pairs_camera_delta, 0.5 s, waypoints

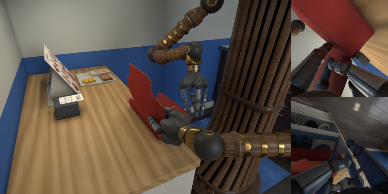R 232 62 859, 3 100 7, 7 7 -100, 0, tips 0 28 160, 32 5 190, -1 36 190, -24 3 188. L 58 92 748, -40 -14 91, 12 97 21, 0, tips 0 -27 160, 33 -7 190, -2 -36 191, -32 -3 190. Base. Camera 1382, 1 -89 -46

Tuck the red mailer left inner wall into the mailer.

R: position x=-15 y=+3 z=-8 rotation rx=-0.3 ry=+0.0 rz=+0.0 thumb thumb_x=+0 thumb_y=+1 thumb_z=-1 index index_x=+0 index_y=+0 index_z=+0 middle middle_x=+0 middle_y=-2 middle_z=+0 ring ring_x=-12 ring_y=+1 ring_z=+1 | L: position x=-1 y=+5 z=+2 rotation rx=-1.1 ry=-0.6 rz=+0.2 thumb thumb_x=+0 thumb_y=-1 thumb_z=-1 index index_x=-12 index_y=+23 index_z=-4 middle middle_x=+1 middle_y=+3 middle_z=-1 ring ring_x=+8 ring_y=-1 ring_z=-2 | base forward=+0 left=+0 turn_left=+0.0
